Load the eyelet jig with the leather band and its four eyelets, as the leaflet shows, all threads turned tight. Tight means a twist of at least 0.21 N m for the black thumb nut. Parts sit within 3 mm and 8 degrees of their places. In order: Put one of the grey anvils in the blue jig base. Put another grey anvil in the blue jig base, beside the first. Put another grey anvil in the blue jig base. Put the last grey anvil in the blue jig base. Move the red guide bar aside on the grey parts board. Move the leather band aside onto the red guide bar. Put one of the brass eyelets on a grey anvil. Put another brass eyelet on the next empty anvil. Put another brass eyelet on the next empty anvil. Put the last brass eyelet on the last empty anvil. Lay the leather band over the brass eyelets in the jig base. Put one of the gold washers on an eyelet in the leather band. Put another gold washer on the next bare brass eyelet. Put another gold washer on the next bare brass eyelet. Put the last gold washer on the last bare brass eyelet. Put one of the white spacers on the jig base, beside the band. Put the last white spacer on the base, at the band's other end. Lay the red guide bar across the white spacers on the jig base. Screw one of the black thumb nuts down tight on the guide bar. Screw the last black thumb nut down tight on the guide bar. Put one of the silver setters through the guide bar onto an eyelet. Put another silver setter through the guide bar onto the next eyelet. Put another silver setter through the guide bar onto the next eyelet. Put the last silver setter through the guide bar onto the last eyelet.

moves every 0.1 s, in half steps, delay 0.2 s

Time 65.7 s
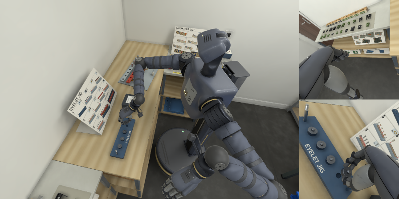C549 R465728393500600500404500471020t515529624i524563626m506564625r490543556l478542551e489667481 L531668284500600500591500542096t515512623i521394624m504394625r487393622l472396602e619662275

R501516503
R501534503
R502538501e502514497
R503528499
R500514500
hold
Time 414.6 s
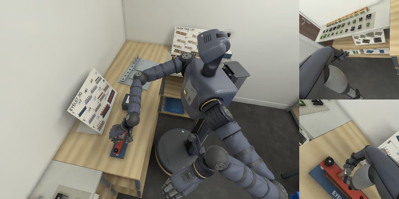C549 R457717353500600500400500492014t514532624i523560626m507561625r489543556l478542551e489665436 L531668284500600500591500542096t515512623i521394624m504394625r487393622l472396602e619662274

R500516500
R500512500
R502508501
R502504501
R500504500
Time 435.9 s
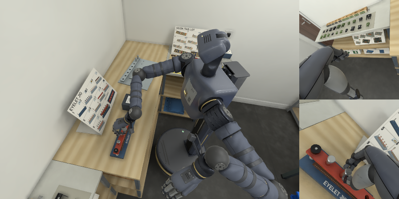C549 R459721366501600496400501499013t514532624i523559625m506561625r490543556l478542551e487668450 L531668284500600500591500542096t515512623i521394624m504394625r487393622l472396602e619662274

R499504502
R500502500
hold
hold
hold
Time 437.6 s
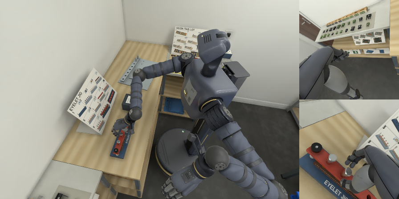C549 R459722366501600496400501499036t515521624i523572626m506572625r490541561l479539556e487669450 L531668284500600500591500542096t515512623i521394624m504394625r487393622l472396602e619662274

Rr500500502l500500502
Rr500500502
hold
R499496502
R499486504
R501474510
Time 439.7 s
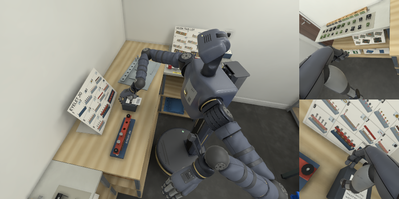C549 R463717437500600497401501515036t515521625i523572626m506572625r490540566l478539560e506662514 L531668284500600500591500542096t515512623i521394624m504394625r487393622l472396602e619662274

R506500613500510500500e582468572
R506500613502510501500
R506500613503510499500
R506500613501510498500
R505500614500512500500
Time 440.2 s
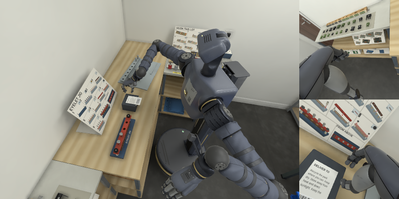C549 R464717464500600497403501523036t515521625i523572626m506572625r490540566l478539560e528655532 L531668284500600500591500542096t515512623i521394624m504394625r487393622l472396602e619662274

R505500614500512500500
R506498613502510501500
R506498613502510501500
R506500613500510500500
R506500613500510500500
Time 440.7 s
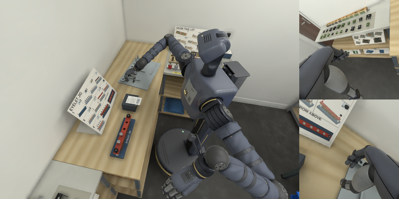C549 R466717498500600498406501534036t515521625i523572626m506572625r490540566l478539560e550648541 L531668284500600500591500542096t515512623i521394624m504394625r487393622l472396602e619662274

R506500613503510499500
R506500613503510499500e547488505
R506500613502510501500e539494502
R506500613502510501500e529492500
R506500613500512500500e522492500
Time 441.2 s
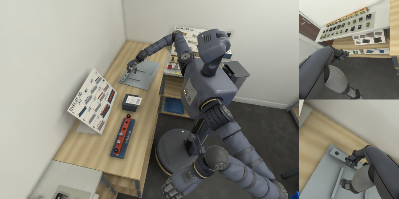C549 R467717525500600499409501541036t515521625i523572626m506572625r490540566l478539560e563644542 L531668284500600500591500542096t515512623i521394624m504394625r487393622l472396602e619662274

R505500614500512500500e514496500
R505498614502510501500e507498500
R506500613502510501500
R506500613502510501500
R506500610503508499500
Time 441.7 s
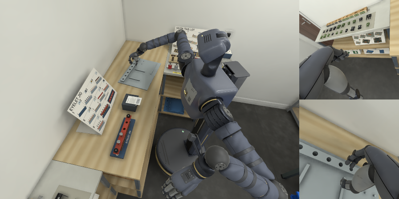C549 R469717556500600499413501550036t515521625i523572626m506572625r490540566l478539560e566643542 L531668284500600500591500542096t515512623i521394624m504394625r487393622l472396602e619662275

R506500605503508499500
R506502595
R506504584502504501500
R503504567
R503506553
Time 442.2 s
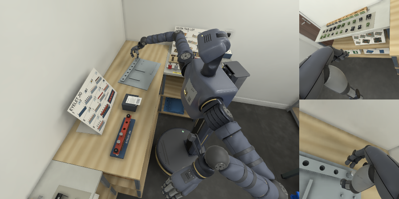C549 R470718585500600500417500556036t515521625i523572626m506572625r490540566l478539560e561645542 L531668284500600500591500542096t515512623i521394624m504394625r487393622l472396602e619662275

R501506534
hold
hold
hold
hold
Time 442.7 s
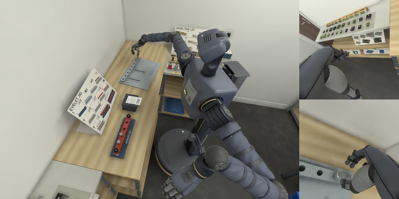C549 R471719593500600500417500556036t515521625i523572626m506572625r490540566l478539560e557646542 L531668284500600500591500542096t515512623i521394624m504394625r487393622l472396602e619662275

R502518501
R502534501
R500544500
R500542500
R500536500
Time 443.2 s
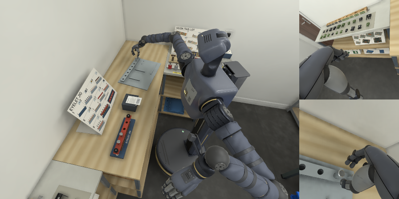C549 R471723593500600500417500556036t515521625i523572626m506572625r490540566l478539560e555647541 L531668284500600500591500542096t515512623i521394624m504394625r487393622l472396602e619662275

R500524500
R500512500
hold
hold
hold
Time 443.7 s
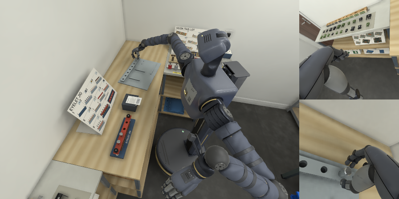C549 R471730593500600500417500556036t515521625i523572626m506572625r490540566l478539560e552649541 L531668284500600500591500542096t515512623i521394624m504394625r487393622l472396602e619662275

Rt500506500i500494500m500496500
hold
R500500500i500494500m500496500
Rt500505500i500494500m500496501
Rt500504500i500494500m500496500
Rt500505500i500494500m500495500
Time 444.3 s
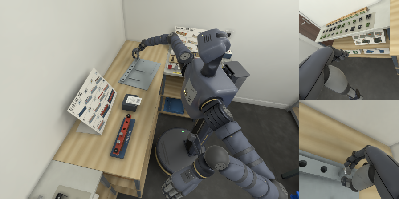C549 R471730593500600500417500556024t515527625i523565626m506567625r490540566l478539560e552649541 L531668284500600500591500542096t515512623i521394624m504394625r487393622l472396602e619662275

Rt500504500i500494500m500494500
Rt500499500i500499499
Rm500495500
Rt500508498i500494499m500498499r500501499
Rt501518495i499491498m500496497r500500498l501501498
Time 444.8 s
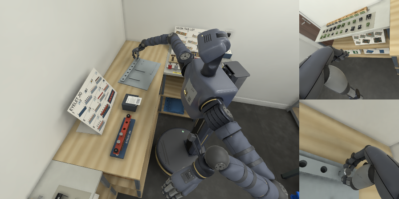C549 R471730593500600500417500556018t515528625i524561625m506560626r490540566l478539560e552649541 L531668284500600500591500542096t515512623i521394624m504394625r487393622l472396602e619662275

Rt502521494i499489497m500495497r500500497
Rt502518494m500494497r500500497l501501497
Ri498489496m499493497r500500497
Rt503518494r500500497l500500498
Ri497488496r500500497l500500498
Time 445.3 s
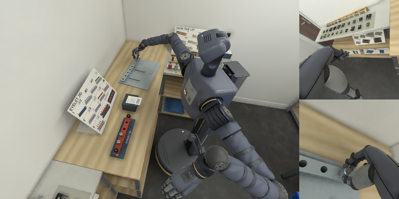C549 R471731593500600500417500556013t514532624i525560626m506561625r490540562l479540556e552649541 L531668284500600500591500542096t515512623i521394624m504394625r487393622l472396602e619662275

Rt504518494m500493497l500500498
R500496500t504519494i497487496r500501497l500501498
R500492500i497487495m500493497l500501498
R500482500t504520494i497486495r500501497l500501498
R501466498t504520493r500501498l500501498
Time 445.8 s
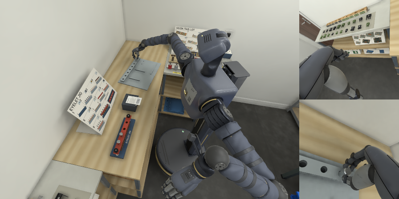C549 R471730593500600500417500556013t515532624i525560626m506560625r490541559l478541553e552648541 L531668284500600500591500542096t515512623i521394624m504394625r487393622l472396602e619662275

R501448496t504521493m500493497l500501498
R501434488t504522492i496485494m500492496r500501499
R499428473498498499500t504523491r500501499e537490506
R497424450498496499500
R497432426500494500500i496484494m500492497r499501499
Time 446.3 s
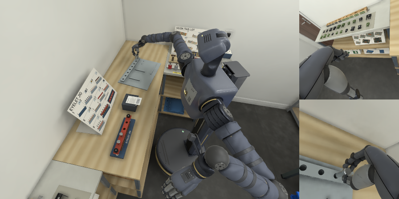C549 R471714589500600500417500555013t515532624i525560626m506560625r490542556l478542551e559645542 L531668284500600500591500542096t515512623i521394624m504394625r487393622l472396602e619662274

R496446406500494500500
R495466393500492500500
R495482388500490500500
R494492387498488499500e517500500
R495498386498488499500
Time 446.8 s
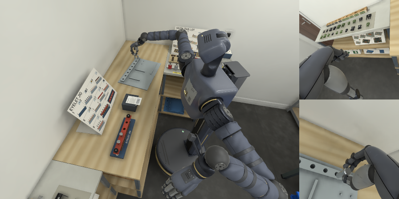C549 R470704566500600501414499550013t515532624i524560626m506560625r489543556l478542551e570641542 L531668284500600500591500542096t515512623i521394624m504394625r487393622l472396602e619662274

R495500386498490499500
R497500387498490499500
R495500386498490499500
R495500386498490499500
R495500386498488499500
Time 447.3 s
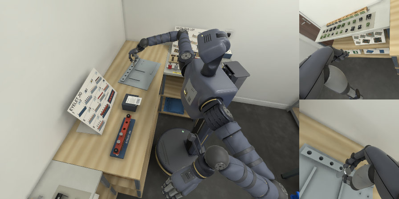C549 R469703535500600501409500542013t515532624i524560626m506560625r489543556l478542551e569642542 L531668284500600500591500542096t515512623i521394624m504394625r487393622l472396602e619662274

R497500387500488500500
R495500386500490500500t505522492i497483493
R495500386498490499500
R494500387498490499500
R494498387500490500500
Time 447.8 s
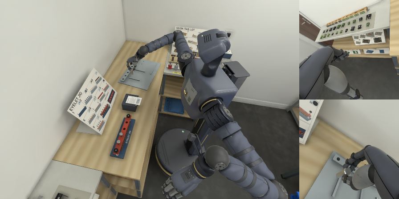C549 R468704505500600500405500533013t516532624i525560626m506560625r489543556l478542551e558645542 L531668284500600500591500542096t515512623i521394624m504394625r487393622l472396602e619662274

R495500386500490500500
R497500387498488499500
R497500387498488499500e409524467
R495500388500490500500e404520460
R494498387500490500500i496482493m500493497
